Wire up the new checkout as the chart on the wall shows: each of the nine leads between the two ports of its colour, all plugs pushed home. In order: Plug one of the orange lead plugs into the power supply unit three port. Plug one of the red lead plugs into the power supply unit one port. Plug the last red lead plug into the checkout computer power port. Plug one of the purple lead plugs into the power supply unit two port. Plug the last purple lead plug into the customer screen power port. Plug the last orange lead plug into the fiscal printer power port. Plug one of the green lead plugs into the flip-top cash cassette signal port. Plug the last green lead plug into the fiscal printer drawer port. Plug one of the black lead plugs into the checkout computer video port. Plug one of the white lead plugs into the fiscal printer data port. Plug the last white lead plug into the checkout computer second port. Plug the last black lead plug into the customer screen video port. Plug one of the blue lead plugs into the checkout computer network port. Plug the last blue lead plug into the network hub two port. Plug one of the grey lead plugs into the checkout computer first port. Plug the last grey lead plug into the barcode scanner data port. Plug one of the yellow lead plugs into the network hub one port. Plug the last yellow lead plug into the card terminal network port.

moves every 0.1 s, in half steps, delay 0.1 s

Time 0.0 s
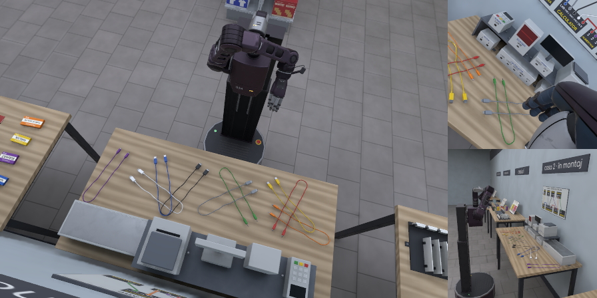C564 R575749430500600500474500403081t513490603i518589604m503590605r489590602l476588586e517681450

hold
Rm500499500
Ri498500500m500484499r500491501l500498501
Ri496500500m500463488r500464495l502480506
Ri496500500m501452468r502446473l505455497
Ri497500500m502463463r502455456l506448474
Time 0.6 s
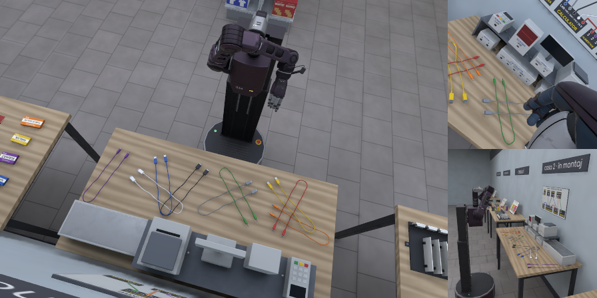C564 R575749430500600500474500403069t513490603i514589604m504554594r489555597l478568591e517681450

Rm502483472l504465460
hold
Rm500498494l500499486
Rm500499496r500500498l501500498
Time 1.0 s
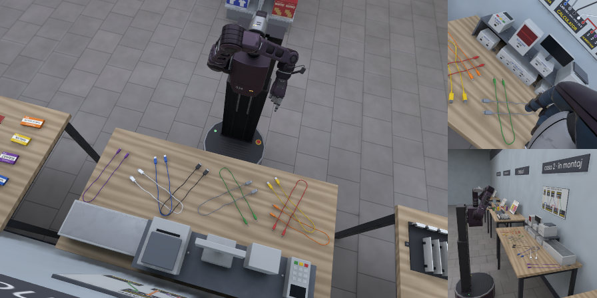C564 R575749430500600500474500403061t513489603i513589604m505537566r491533559l482532552e517681450

R500496500r500500498l501500498
R500484500l500501498e500484500
R500468500r500500498e500468500
R502454499e500456500
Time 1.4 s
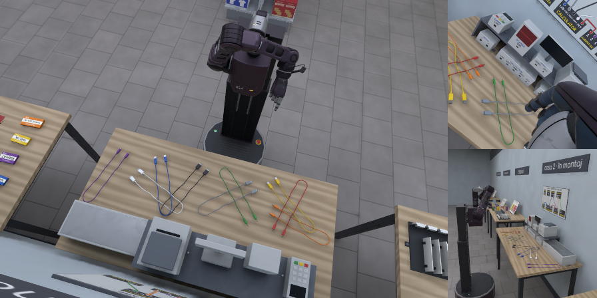C564 R575746430500600500474500403061t513489603i513589604m505536563r491533557l482533551e517678450

R502446499e496454502
R502448499r500500499e498454501
R500454500e500454500
R500456500e500454500
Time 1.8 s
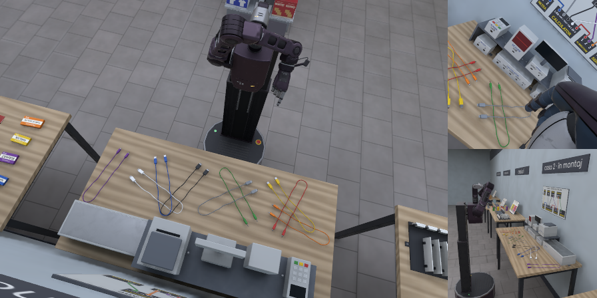C564 R575736430500600500474500403061t513489603i513589604m505536563r491533556l482533550e517669450

R500456500e500454500
R500456500e500454500
R500454500r500501499e500454500
R502454499e500454500
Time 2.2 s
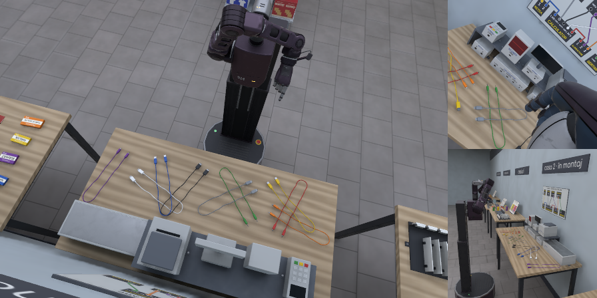C564 R575727430500600500474500403061t513489603i513589604m505536563r491533556l482533550e517659450

R502458499e502456499
R502468499e506458498
R500482500e504472498
hold
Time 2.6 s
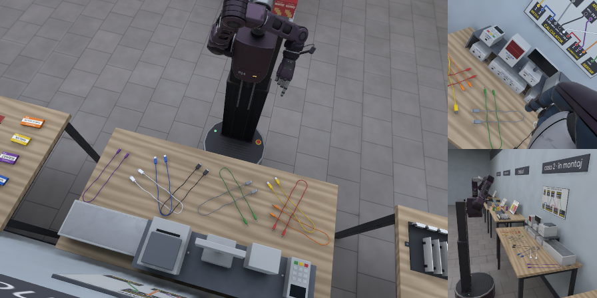C564 R575720430500600500474500403061t513489603i513589604m505536563r491534555l482533550e517651450

R500500500
hold
hold
hold
B500502500
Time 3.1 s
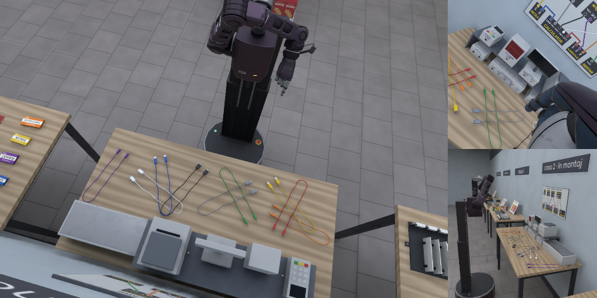C564 R575720430500600500474500403061t513489603i513589604m505536563r491534555l482533550e517651450

B500507500
B500513500
B500520500
B500526501
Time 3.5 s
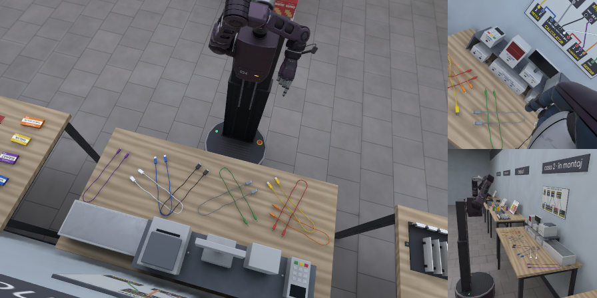C564 R579720429500600500474500403061t513489603i513589604m505536563r491534555l482533550e522651449

B499531501
B499536501
B499541500
B500547500
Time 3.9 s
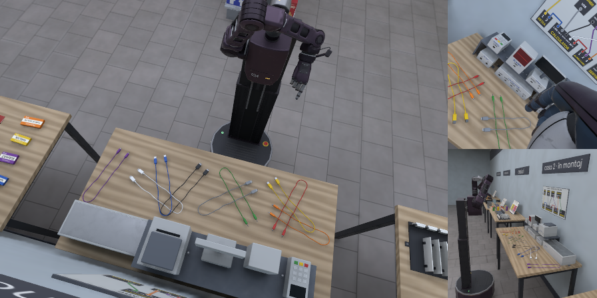C564 R594720426500600500474500403061t513489603i513589604m505536563r491534555l482533550e537651445

B500552501
B499555501
B499559501
B499563501
